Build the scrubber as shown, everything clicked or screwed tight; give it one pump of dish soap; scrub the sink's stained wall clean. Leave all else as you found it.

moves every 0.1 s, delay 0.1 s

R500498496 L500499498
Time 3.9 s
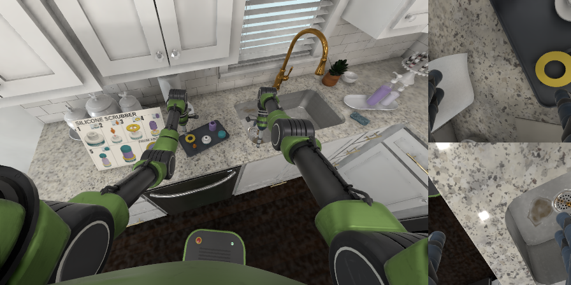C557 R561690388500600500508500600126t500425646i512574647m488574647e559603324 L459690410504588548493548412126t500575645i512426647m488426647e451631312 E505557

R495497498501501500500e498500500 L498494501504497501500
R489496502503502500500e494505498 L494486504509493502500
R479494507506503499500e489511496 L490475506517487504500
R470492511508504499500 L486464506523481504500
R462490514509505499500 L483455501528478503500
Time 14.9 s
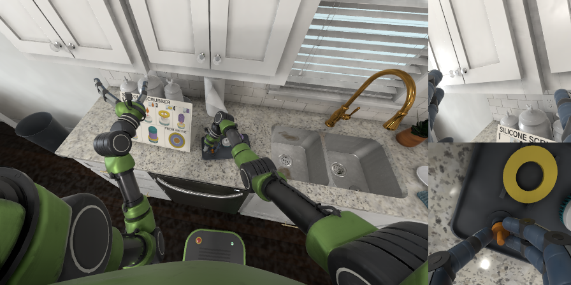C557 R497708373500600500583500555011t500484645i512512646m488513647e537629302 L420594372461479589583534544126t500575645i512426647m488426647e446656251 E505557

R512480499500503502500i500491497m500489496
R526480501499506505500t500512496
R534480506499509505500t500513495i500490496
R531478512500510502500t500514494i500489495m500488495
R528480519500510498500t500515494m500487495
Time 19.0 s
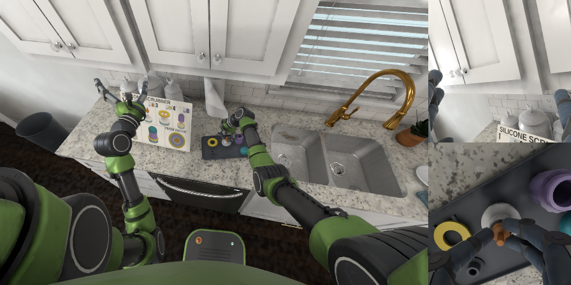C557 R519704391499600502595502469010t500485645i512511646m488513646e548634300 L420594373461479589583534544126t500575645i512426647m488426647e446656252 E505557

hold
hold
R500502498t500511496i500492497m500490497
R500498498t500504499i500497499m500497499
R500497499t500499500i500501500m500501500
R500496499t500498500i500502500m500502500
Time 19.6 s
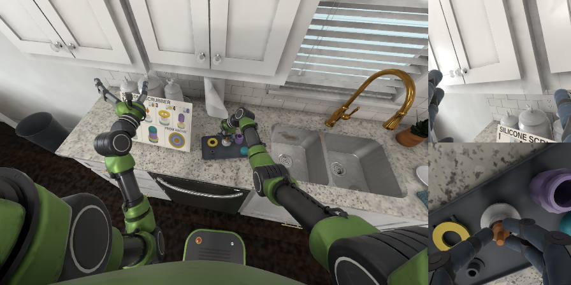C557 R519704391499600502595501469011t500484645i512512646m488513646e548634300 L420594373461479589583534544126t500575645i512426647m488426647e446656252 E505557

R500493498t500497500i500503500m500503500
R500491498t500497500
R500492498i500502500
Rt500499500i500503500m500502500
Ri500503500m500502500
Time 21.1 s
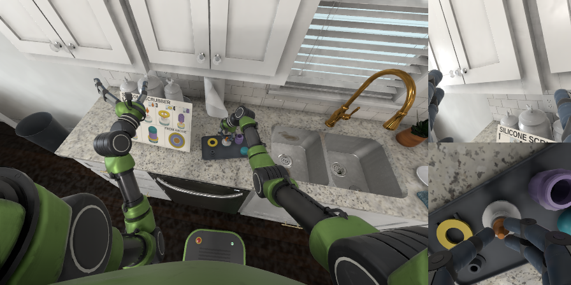C557 R518702390499600501595501469009t500486645i512513646m488512647e548635299 L420594372461479589583534544126t500575645i512426647m488426647e446656251 E505557

Rt500510496i500493497m500492497
Rt500515493i500488496m500488495
Rt500513494i500489496
R501500498t500508496i500494498m500492497
R501501499t500505498i500496499m500494498
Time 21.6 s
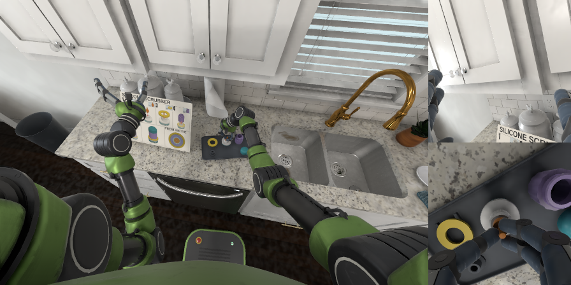C557 R518702390499600501595501469000t500492643i512508644m488508645e548635299 L420594372461479589583534544126t500575645i512426647m488426647e446656251 E505557

R501503499i500497499
R501504499
R501505498t500507497i500497499
R501505498
R501506497t500508496i500496499m500494497
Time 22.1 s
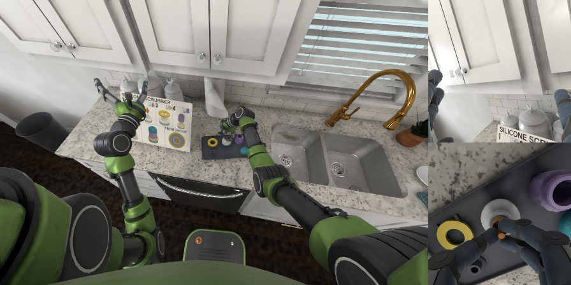C557 R518702391499600502595502469000t500491643i512507644m488508645e548634299 L420594372461479589583534544126t500575645i512426647m488426647e446656251 E505557

hold
Rt500508497m500494498
Rt500509496
Rt500511495i500495498m500492497
Rt500510496i500495499m500493497
Rt500508497i500496499m500495498
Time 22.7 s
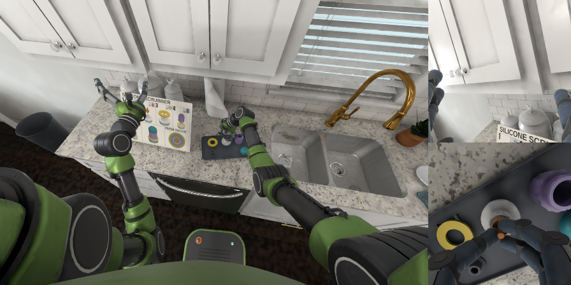C557 R518702391499600502595502469000t500491643i512507644m488507645e548634300 L420594373461479589583534544126t500575645i512426647m488426647e446656252 E505557

R501501497t500502499i500499500m500498499
R501497497t500499500i500501500m500501500
R501493497t500498500i500503500m500503500
R501488498t500496500i500504500m500504500
R501479499t500495500i500505500m500505500
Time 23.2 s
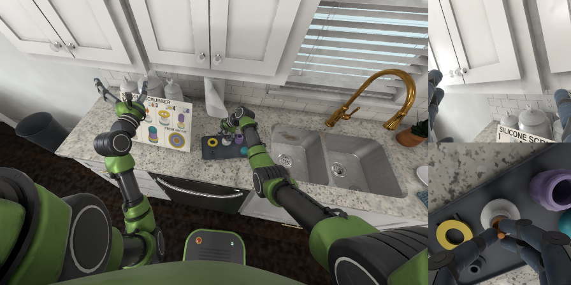C557 R518702390499600501595501469001t500490644i512508644m488508645e548635299 L420594372461479589583534544126t500575645i512426647m488426647e446656251 E505557

R502471500501498499500t500487501i500514502m500514501
R507473507507490493500t500479501i500522502m500522501
R513480515514480486500t500473501i500528502m500528501
R516488521518472481500t500477501i500524501m500524501
R516492524519468479500m500516500
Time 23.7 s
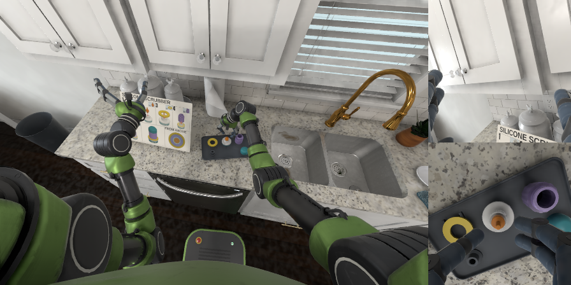C557 R520693393505599509598497478044t500469645i512529646m488529646e548635298 L420594372461479589583534544126t500575645i512426647m488426647e446656251 E505557

R513492524519465478500t500493500i500508500
R510491524518464478500t500497500
R506490523517464478500
R502489522516464479500
R498489520514463479500
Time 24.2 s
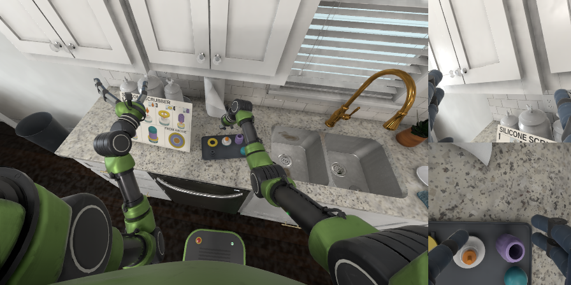C557 R526689404522588543591466523074t500454645i512545647m488545646e546634299 L420594372461479589583534544126t500575645i512426647m488426647e446656251 E505557

R495489518513462478500
R492490515511461478500
R489491513510461478500
R487492510508461479500
R484493507506461479500
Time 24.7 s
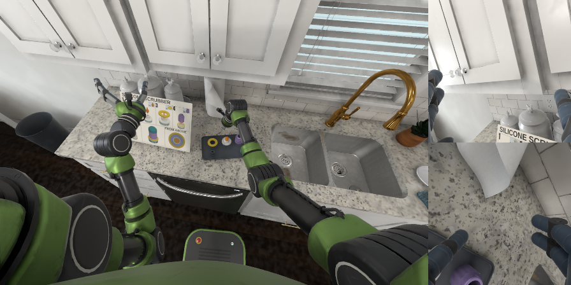C557 R524685413515571569552435555074t500454646i512545647m488545646e543633299 L420594372461479589583534544126t500575645i512426647m488426647e446656251 E505557

R483495503505461479500
R482497500504460478500
R482499496502460478500
R482501493500460478500
R483503490499461478500
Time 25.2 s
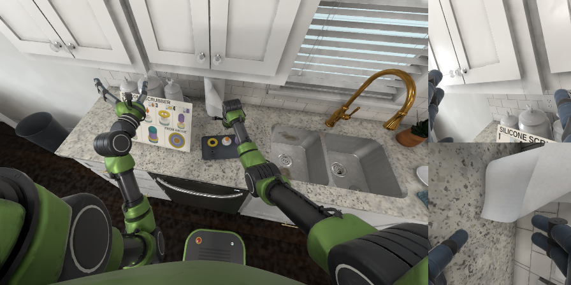C557 R516683415493564577493423563074t500454646i512545647m488545646e541633300 L420594372461479589583534544126t500575645i512426647m488426647e446656251 E505557

R485505487497461478500
R488507484496461478500
R490507481494461478500
R493509478492461478500
R496509476491462478500
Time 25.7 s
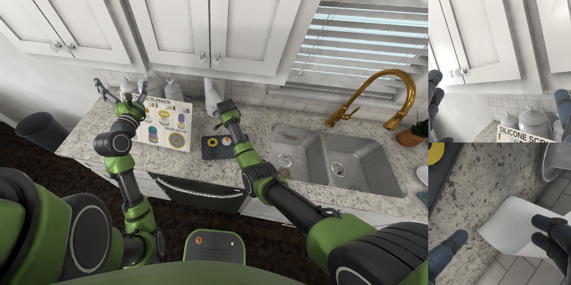C557 R509685410473573563436437545074t500454646i512545647m488545646e538632299 L420594372461479589583534544126t500575645i512426647m488426647e446656251 E505557

R501509474489463477500
R505508472488463477500
R508506471486464476500
R512505471485464476500
R516502470483465476500
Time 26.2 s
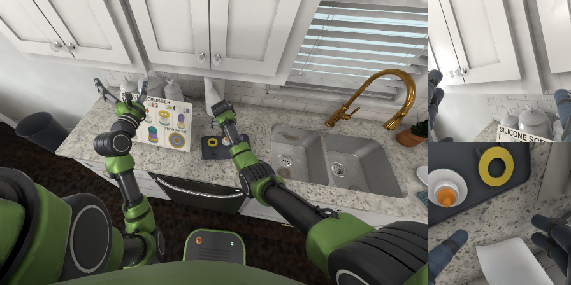C557 R509690398473590534405469507074t500454646i512545647m488545646e536632299 L420594372461479589583534544126t500575645i512426647m488426647e446656251 E505557

R519500471483467477500
R519497475484473480500
R516496480487479484500
R511497487492488490500
R506498493496494495500
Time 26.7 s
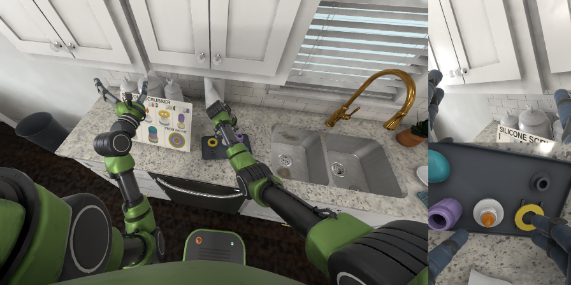C557 R517690387495600504406497467074t500454646i512545647m488545646e534632298 L420594372461479589583534544126t500575645i512426647m488426647e446656251 E505557

hold
hold
hold
B500500501
B502497511
B505494528
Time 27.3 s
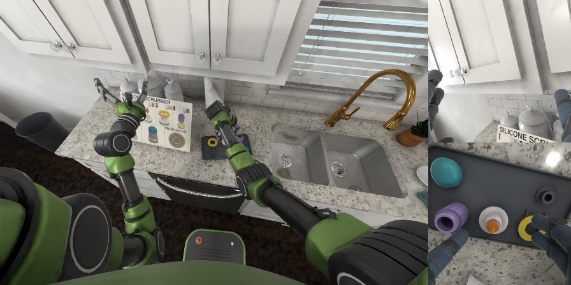C557 R518690386500600500408500462074t500454646i512545647m488545646e534632298 L420594372461479589583534544126t500575645i512426647m488426647e446656251 E505557

B508491543
B508490547
B507491541
B504494525
hold
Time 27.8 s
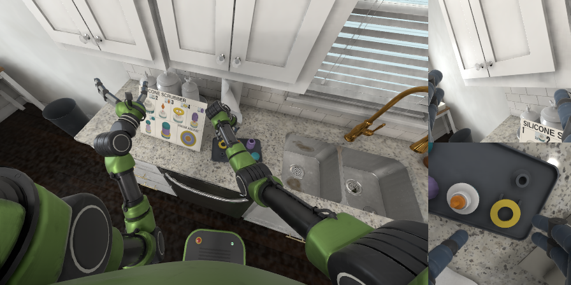C557 R518690386500600500407499462074t500454646i512545647m488545646e533632298 L420594372461479590583534544126t500575645i512426647m488426647e446656251 E505557

hold
hold
hold
hold
hold
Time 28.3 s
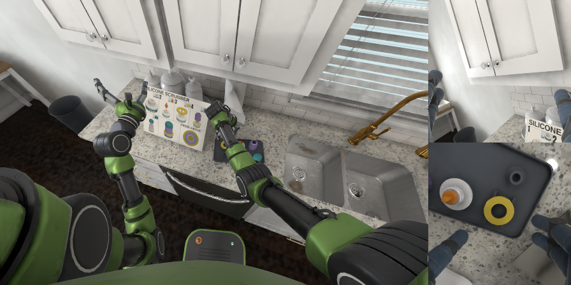C557 R518690386500600500407500462074t500454646i512545647m488545646e534632299 L420594372461479589583534544126t500575645i512426647m488426647e446656251 E505557

hold
hold
hold
hold
hold
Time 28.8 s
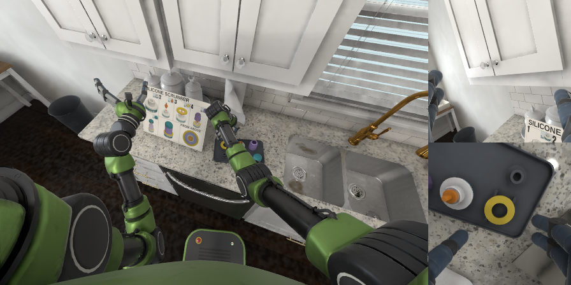C557 R518690385500600500407500462074t500454646i512545647m488545646e534632298 L420594372461479589583534544126t500575645i512426647m488426647e446656251 E505557

hold
hold
R501510499
R501521499
R501530499
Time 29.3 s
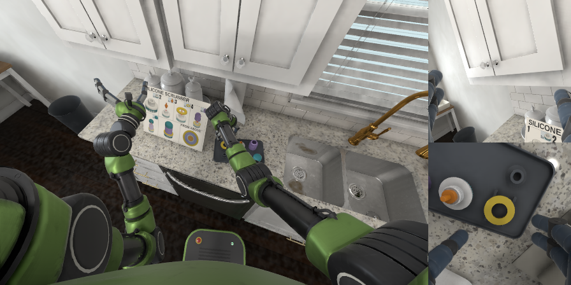C557 R518692386500600500407500462074t500454646i512545647m488545646e534632298 L420594372461479589583534544126t500575645i512426647m488426647e446656251 E505557

R501532500
R501533500
R501532500
R501530500
R501528499
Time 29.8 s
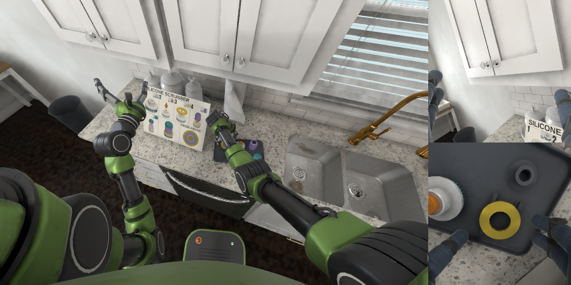C557 R518706386500600500407500462074t500454646i512545647m488545646e533630301 L420594372461479589583534544126t500575645i512426647m488426647e446656251 E505557

R501521499
R501515499
hold
hold
R501500498
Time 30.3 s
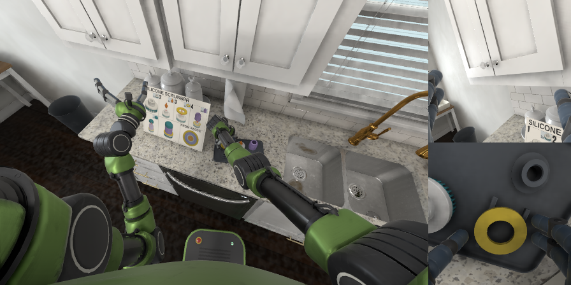C557 R518713386500600500407500462074t500454646i512545647m488545646e531625305 L420594372461479589583534544126t500575645i512426647m488426647e446656251 E505557

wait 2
Rt500505500i500495500m500495500
hold
Rt500505500i500495500m500495500
Rt500505500i500495500m500495500
Rt500505500i500495500m500495500
Rt500505500i500495500m500495500
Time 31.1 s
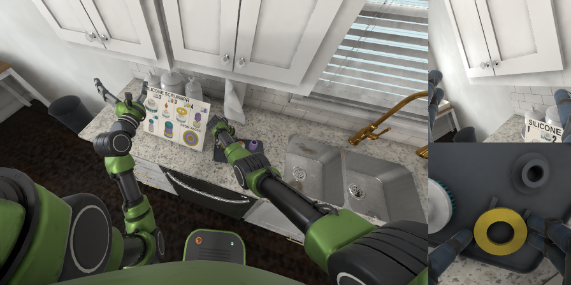C557 R518714386500600500407500462063t500459646i512540647m488540646e531626304 L420594372461479589583534544126t500575645i512426647m488426647e446656251 E505557

Rt500505500i500500499m500495500
Rt500501500i500501500m500499500
Rt500506499i500495499m500496499
Rt500512498i500490499m500490499
Rt500517496i500486498m500486498
Rm500485498
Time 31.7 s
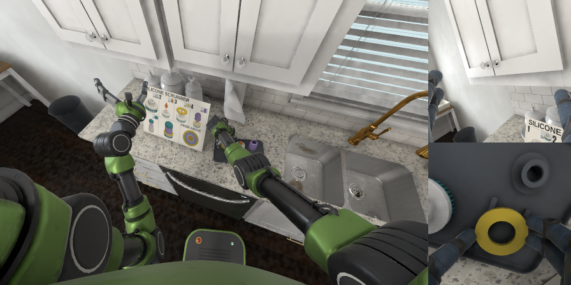C557 R518714386500600500407499462055t500465645i512538646m488537646e531626304 L420594372461479589583534544126t500575645i512426647m488426647e446656251 E505557

R502498498t500516496i500486498m500483497
R502496499
R501493499t500515497
R501490499
R502483505502502503500
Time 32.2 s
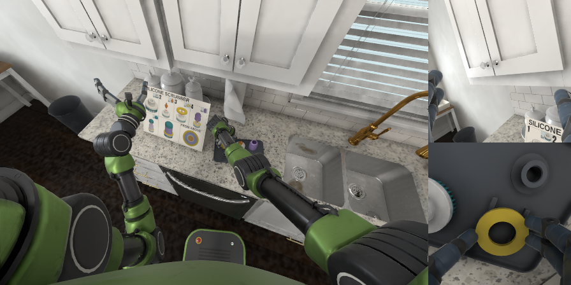C557 R518713386500600500407500462053t500466645i512536646m488537646e532626304 L420594372461479589583534544126t500575645i512426647m488426647e446656251 E505557

R504474516505506508500
R510465524507507511500
R519460523506504512500
R529462512503497507500
R537469498500488501500
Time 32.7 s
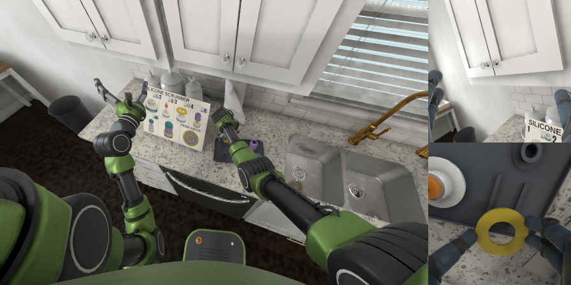C557 R521702393490599506406492468053t500466645i512536646m488537646e536629303 L420594372461479589583534544126t500575645i512426647m488426647e446656251 E505557

R542480483497481495500
R542490472496477490500
R534499469496478489500
R522508472498482491500
R510510480499487494500
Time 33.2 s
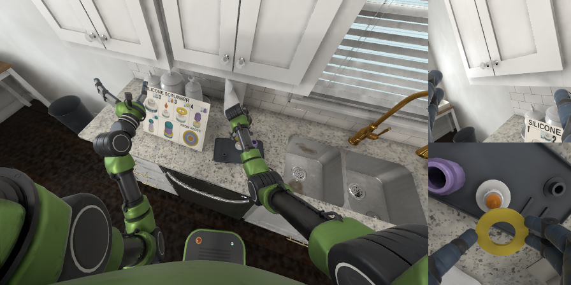C557 R536694387494600501416496445053t500466645i512536646m488537646e544639293 L420594372461479589583534544126t500575645i512426647m488426647e446656251 E505557

hold
hold
hold
hold
hold
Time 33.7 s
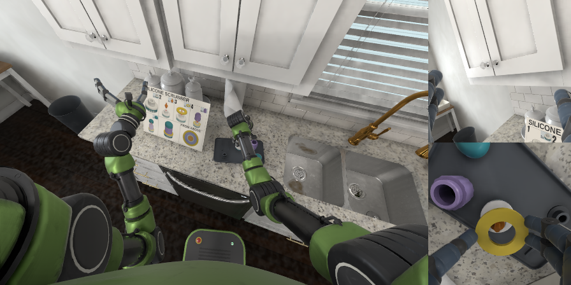C557 R539697383500600500423500436053t500466645i512536646m488537646e545642287 L420594373461479589583534544126t500575645i512426647m488426647e446656251 E505557

R502506501
R504512504499500501500
R504519504
R503522502
R501519500
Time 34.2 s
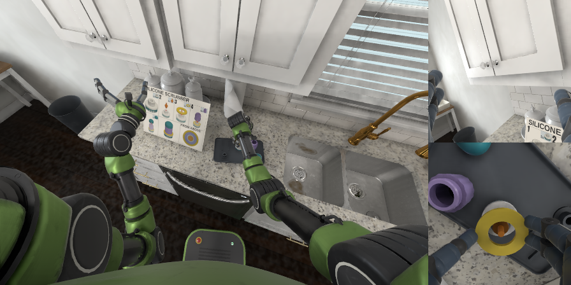C557 R540701384499600498423498436053t500466645i512536646m488537646e545641289 L420594372461479589583534544126t500575645i512426647m488426647e446656251 E505557

R501515499
R500513499
R500513499
R500513499
R501511499
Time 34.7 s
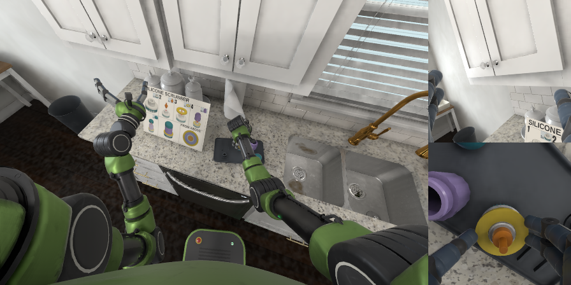C557 R540708384499600499423498436053t500466645i512536646m488537646e545641290 L420594372461479589583534544126t500575645i512426647m488426647e446656251 E505557

R501507499
R501503499
hold
hold
hold
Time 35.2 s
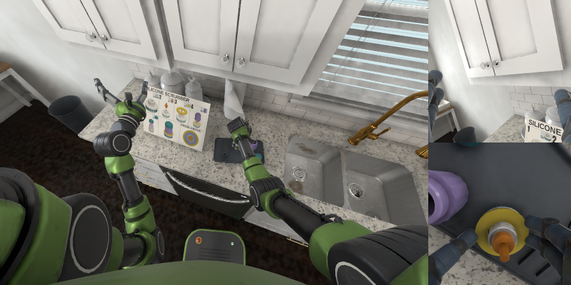C557 R540710385499600499423498436053t500466645i512536646m488537646e545641290 L420594373461479589583534544126t500575645i512426647m488426647e446656251 E505557

R501501498t500512498i500490499m500487498
R501500498t500504500i500497500m500496500
R501499498t500499500i500501500m500501500
R501497498t500498500i500502500m500502500
R501494498t500498500i500502500m500502500
R500490498
R500482499i500501500m500501500
R500474499
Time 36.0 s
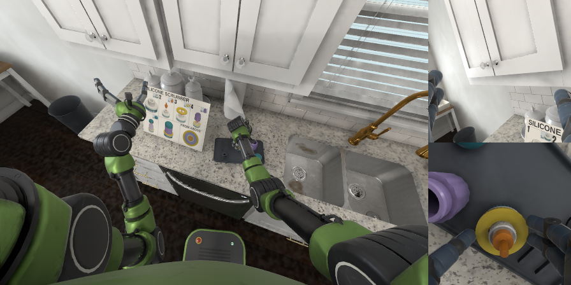C557 R540708384499600499423498436058t500463645i512539646m488539647e545641289 L420594372461479589583534544126t500575645i512426647m488426647e446656251 E505557

R500468499t500498500i500499500m500499500
R502467498500499499500
R508474497501494496500t500498500
R518483496501487495500
R533489498495482500500t500499500
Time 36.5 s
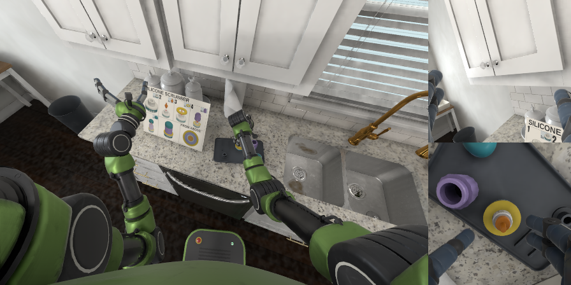C557 R541696384501600499425501433060t500461645i512538647m488539647e546642288 L420594372461479589583534544126t500575645i512426647m488426647e446656251 E505557

R546492501488480507500
R547497503486484513500
R539502502488489515500
R524504500493495511500
R511501499497498506500
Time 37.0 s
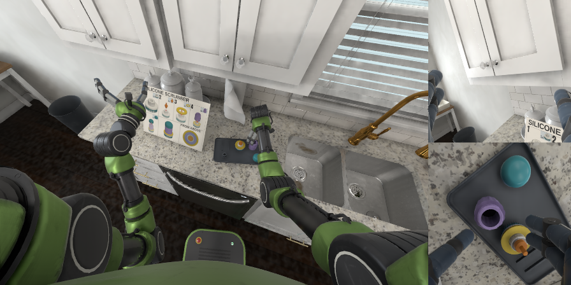C557 R557695384491598484444481420060t500461645i512538647m488538647e554640291 L420594373461479590583534544126t500575645i512426647m488426647e445656251 E505557

R503499498
hold
hold
hold
hold
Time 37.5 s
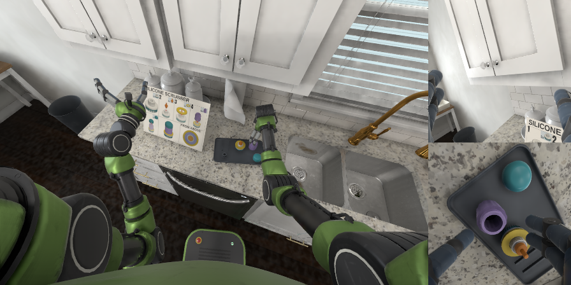C557 R559695384488598482445478419060t500461645i512538647m488539647e556640293 L420594372461479589583534544126t500575645i512426647m488426647e446656251 E505557

hold
R500501500
hold
hold
hold
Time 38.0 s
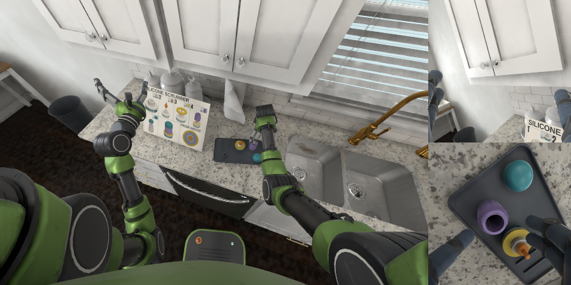C557 R559696384488598482445478419060t500461645i512538647m488539647e556639293 L420594372461479589583534544126t500575645i512426647m488426647e446656251 E505557

hold
R502511499
R503523499
R503531499
R502531499
R501524499500500500500
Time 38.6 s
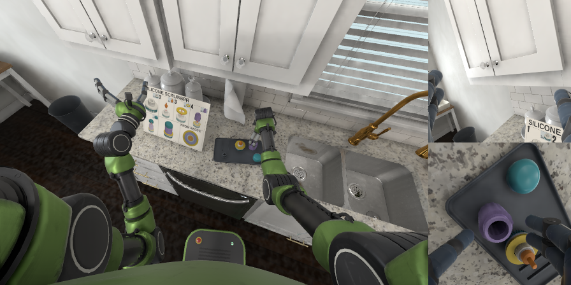C557 R559702384488598482445478419060t500461645i512538647m488539647e556639293 L420594372461479589583534544126t500575645i512426647m488426647e446656251 E505557

R500517498
R500509499
hold
R500500499
hold
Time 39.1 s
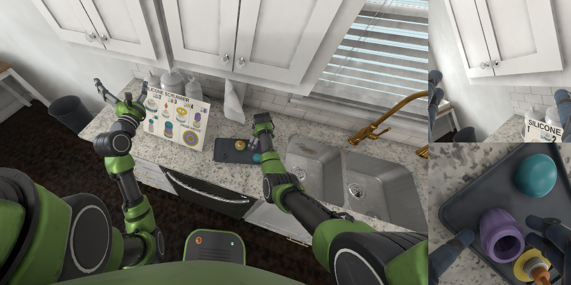C557 R559709384488598482445478419060t500461645i512538647m488539647e556639294 L420594372461479589583534544126t500575645i512426647m488426647e446656251 E505557

hold
hold
hold
R500498498
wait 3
Rt500504500i500496500m500496500
Rt500505500i500495500m500495500
Rt500505500i500495500m500495500
